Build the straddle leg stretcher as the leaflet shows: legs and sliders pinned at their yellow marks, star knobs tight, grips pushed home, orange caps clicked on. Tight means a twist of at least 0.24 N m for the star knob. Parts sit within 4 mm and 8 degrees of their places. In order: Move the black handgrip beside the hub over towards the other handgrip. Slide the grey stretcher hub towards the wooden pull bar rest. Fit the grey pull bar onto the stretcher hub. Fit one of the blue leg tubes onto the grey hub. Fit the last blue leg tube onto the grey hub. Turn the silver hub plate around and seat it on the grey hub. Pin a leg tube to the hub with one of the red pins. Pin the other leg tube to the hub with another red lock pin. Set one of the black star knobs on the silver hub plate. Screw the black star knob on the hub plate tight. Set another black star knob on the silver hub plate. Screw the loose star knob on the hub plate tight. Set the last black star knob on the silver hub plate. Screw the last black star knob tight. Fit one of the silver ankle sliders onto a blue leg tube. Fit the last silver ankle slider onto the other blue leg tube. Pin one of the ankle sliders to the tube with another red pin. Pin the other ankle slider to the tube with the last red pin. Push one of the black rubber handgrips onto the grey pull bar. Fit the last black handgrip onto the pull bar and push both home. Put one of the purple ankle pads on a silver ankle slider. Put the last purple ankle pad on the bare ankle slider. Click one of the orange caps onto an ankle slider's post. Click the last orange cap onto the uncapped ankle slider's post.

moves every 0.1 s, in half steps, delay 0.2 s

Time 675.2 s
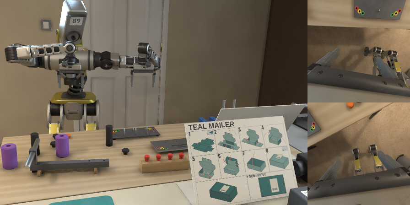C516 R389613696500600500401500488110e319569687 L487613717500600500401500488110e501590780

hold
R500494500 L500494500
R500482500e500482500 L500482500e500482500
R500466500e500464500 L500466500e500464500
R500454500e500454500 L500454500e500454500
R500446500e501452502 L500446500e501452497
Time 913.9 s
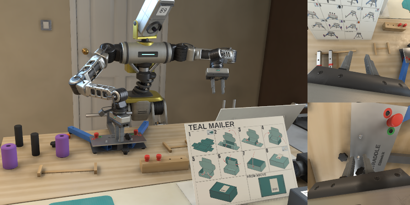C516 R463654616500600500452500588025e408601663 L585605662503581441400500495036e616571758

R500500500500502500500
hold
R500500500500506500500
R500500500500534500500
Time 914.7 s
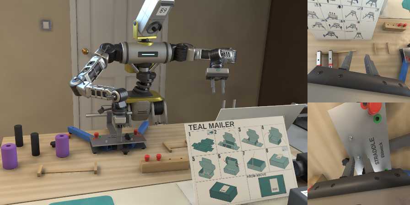C516 R463654616500600500487500599025e408602663 L585605662503581441400500495036e616571758

hold
R500500500500506500500
R500500500500534500500
R500500500500560500500e501504502
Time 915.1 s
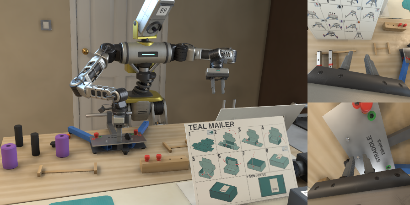C516 R463654616500600500495500600025e409603663 L585605662503581441400500495036e616571758

R500500500500546500500
R500500500500518500500
hold
hold
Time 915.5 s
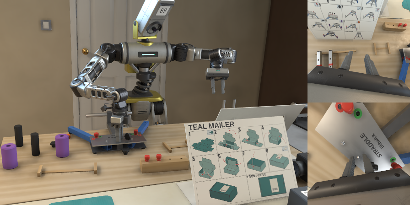C516 R463654616501600500524500597025e409603664 L585605662503581441400500495036e616571758

R500500500500520500500
R500500500500538500500
R500500500500528500500
R500500500500510500500
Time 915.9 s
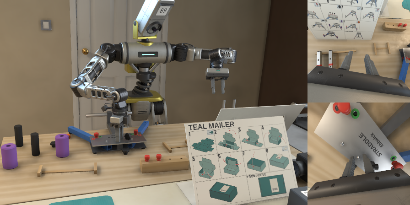C516 R463654616501600500531500595025e409604664 L585605662503581441400500495036e616571758

hold
hold
R500500500500500500518
hold
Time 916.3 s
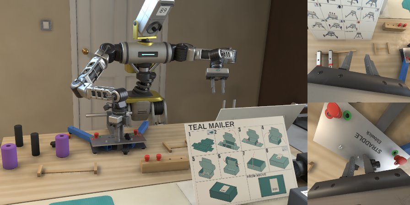C516 R463654616500600500543500590025e409604664 L585605662503581441400500495036e616571758

hold
hold
R500500500500474500500
R500500500500430500500
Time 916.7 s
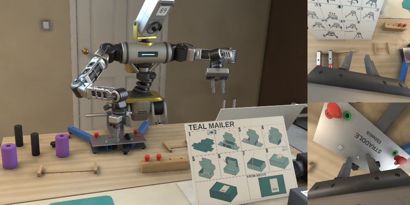C516 R463654616500600500543500590043e409604664 L585605662503581441400500495036e616571758

R500500500500400500500
R499500498500390500500
R499500498500388500500e494480492
R502500499500388500500
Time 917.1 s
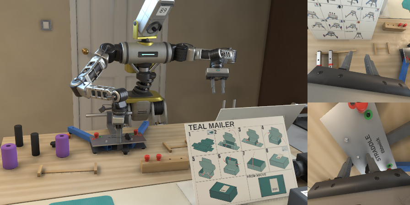C516 R463654616500600500490500600043e409603663 L585605662503581441400500495036e616571758

R502498499500388500500
R500500500500388500500
R498500501500388500500
R500500500500388500500e493482494
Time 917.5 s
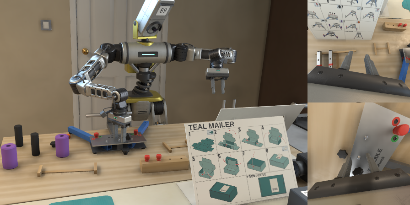C516 R463654616500600500414500551043e408599662 L585605662503581441400500495036e616571758

R500500500498412501500
R500500500500456500500
hold
hold
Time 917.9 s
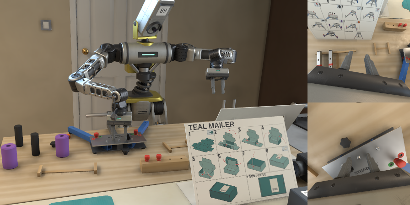C516 R463654616500600500400500492043e407596661 L585605662503581441400500495036e616571758

hold
R500500500500502500482
hold
hold
hold
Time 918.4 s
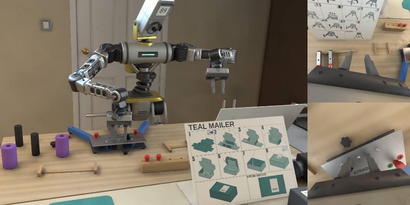C516 R463654616500600500400500492027e407596661 L585605662503581441400500495036e616571758

R500500500500520500500
R500500500500556500500
R500500500500562500500
R500500500500536500500
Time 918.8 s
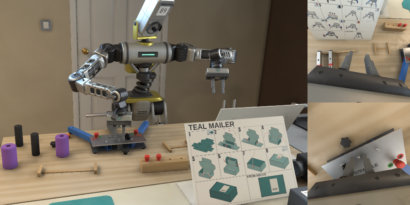C516 R463654616500600500400500504025e407597661 L585605662503581441400500495036e616571758

hold
hold
R500500500500534500500
R500500500500562500500
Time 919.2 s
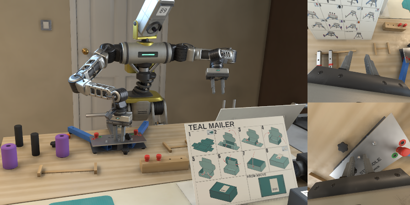C516 R463654616500600500404500527025e407598661 L585605662503581441400500495036e616571758

R500500500500548500500
hold
hold
hold
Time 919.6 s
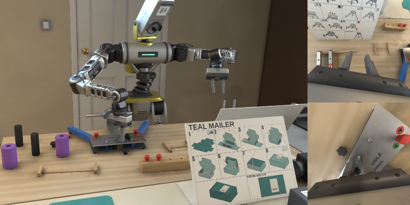C516 R463654616500600500417500555025e408599662 L585605662503581441400500495036e616571758

R500500500500534500500
R500500500500564500500e501502502
R500500500500548500500
hold
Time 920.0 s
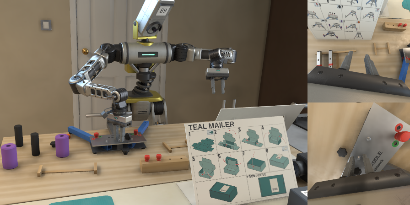C516 R463654616500600500427500568025e408600662 L585605662503581441400500495036e616571758

R500500500500502500500
hold
R500500500500506500500
R500500500500534500500
